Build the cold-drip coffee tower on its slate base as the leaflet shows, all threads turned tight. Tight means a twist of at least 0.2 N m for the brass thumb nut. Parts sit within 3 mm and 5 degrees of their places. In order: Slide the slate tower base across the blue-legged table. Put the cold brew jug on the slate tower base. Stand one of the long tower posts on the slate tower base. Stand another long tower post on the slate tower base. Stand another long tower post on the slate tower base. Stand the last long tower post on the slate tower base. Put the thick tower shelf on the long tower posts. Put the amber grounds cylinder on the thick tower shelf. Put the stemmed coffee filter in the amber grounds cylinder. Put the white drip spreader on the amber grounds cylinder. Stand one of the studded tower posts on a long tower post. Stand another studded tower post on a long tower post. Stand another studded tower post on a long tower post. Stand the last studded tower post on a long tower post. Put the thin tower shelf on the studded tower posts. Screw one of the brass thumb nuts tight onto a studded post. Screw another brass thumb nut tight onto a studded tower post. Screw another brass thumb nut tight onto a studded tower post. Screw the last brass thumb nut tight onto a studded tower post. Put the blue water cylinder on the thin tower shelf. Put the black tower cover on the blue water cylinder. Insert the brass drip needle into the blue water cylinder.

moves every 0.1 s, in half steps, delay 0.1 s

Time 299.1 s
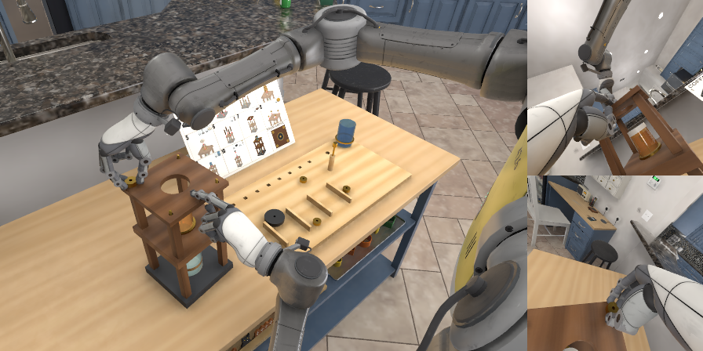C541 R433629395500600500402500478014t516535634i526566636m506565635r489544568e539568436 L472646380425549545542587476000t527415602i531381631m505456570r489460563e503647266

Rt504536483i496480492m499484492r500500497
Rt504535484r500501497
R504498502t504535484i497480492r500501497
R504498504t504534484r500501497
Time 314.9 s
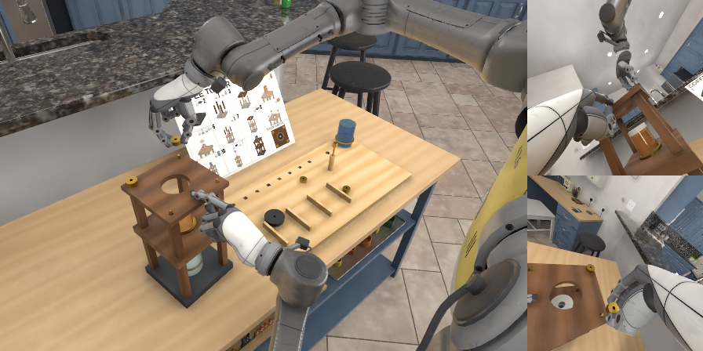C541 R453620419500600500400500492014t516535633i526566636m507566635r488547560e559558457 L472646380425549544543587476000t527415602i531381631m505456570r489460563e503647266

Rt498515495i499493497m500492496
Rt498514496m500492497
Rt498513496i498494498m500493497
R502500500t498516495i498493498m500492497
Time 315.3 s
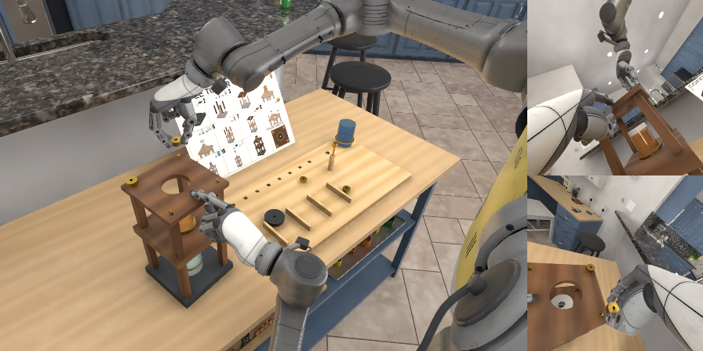C541 R453620419500600500400500492015t516535634i526566635m507566635r488547560e559558457 L472646380425549544543587476000t527415602i531381631m505456570r489460563e503647266

R504500500t499516494
Rt499517494m499491496
Rt498516495
Rt498517494i498491497
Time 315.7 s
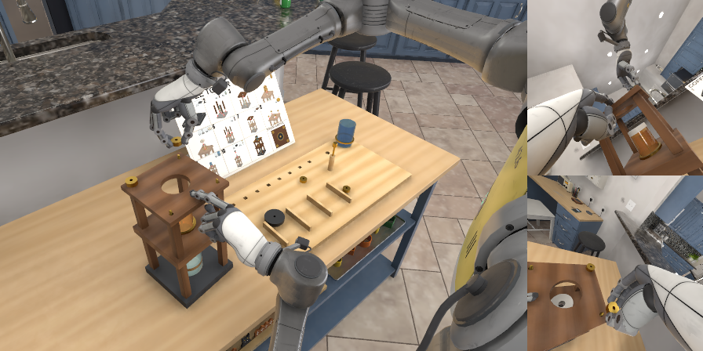C541 R453621419500600500400500492014t516535633i526566635m506566635r488547560e560558458 L472646380425549544543587476000t527415602i531382631m505456570r489460563e503647266

Rt499518494m500490496
Rt499519493i498490496m500489495
Rt499520493
Rt499520493
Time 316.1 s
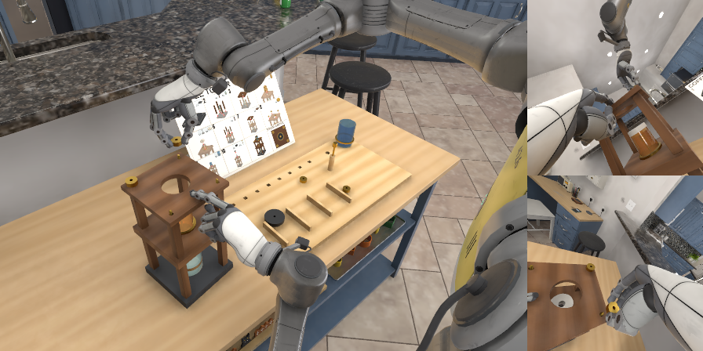C541 R453621419500600500400500492014t516535633i525566635m506565635r488547560e560558458 L472646380425549544543587476000t527415602i531382631m505456570r489460563e503647266

Rt499522492i498490497m500489495 Li498517505
Rt499522492m500488495
Rt499522492i498489497
Rt498521492m500489495
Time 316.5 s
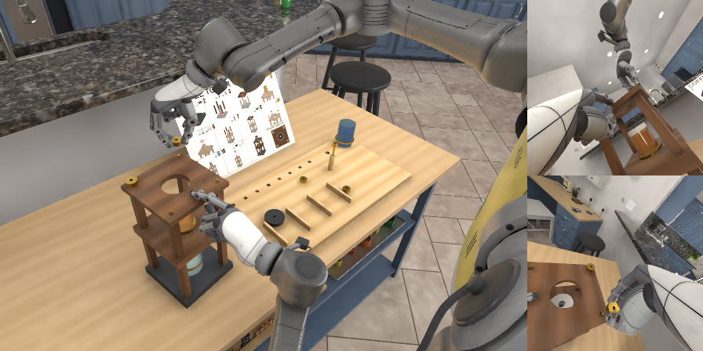C541 R453621419500600500400500492014t516535633i525566635m506565635r488547560e560558458 L472646380425549544543587476000t527415602i531381631m505456570r489460563e503647266

R502506498t498520493i499490497 Li499518505
R500518496t498518494i499491497m500490496
R500528494t497517494i498492497m500491496
R502528496t497515495i498493497
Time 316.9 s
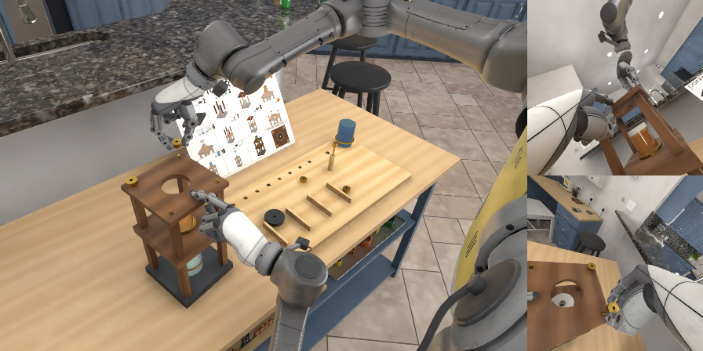C541 R453623418500600500400500492014t516535633i526566635m507566635r488547560e559561457 L472646380425549544543587476000t527415602i531381631m505456570r489460563e503647266

R502518498t497514496i498494498m499492497
R502506500t497514495m499492496
Rt497516495i499493498
Rt497517495m500491496
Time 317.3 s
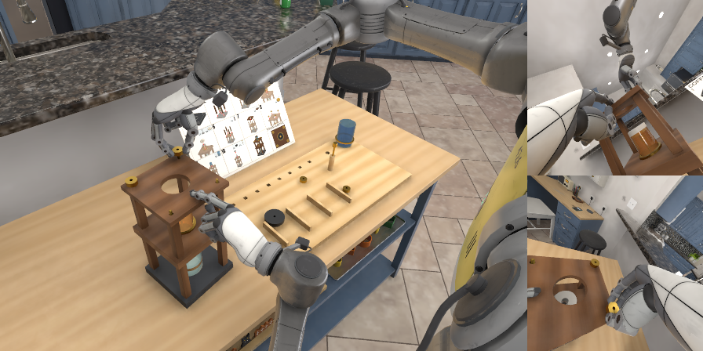C541 R453627418500600500400500492015t516535633i525566635m506565635r488547560e559563457 L472646380425549544543587476000t527415602i531381631m505456570r489460563e503647266

Rt498519493i498491497m500490495 Li499518504
R502502498t498521493i498490497m500489495
R502504498t498520493i498491497
R500508498t497519493m500490496
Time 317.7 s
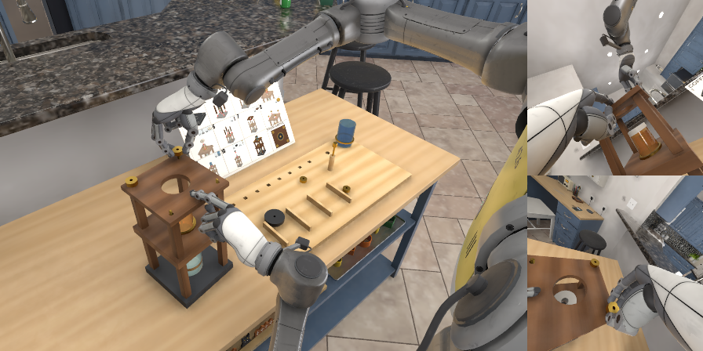C541 R453627418500600500400500492014t516535633i526566635m507565635r488547560e559563457 L472646380425549544543587476000t527415602i531381631m505456570r489460563e503647266

R500508500t497518494
R502506500t497518494i498492497m500491496
Rt497517494
Rt497516494
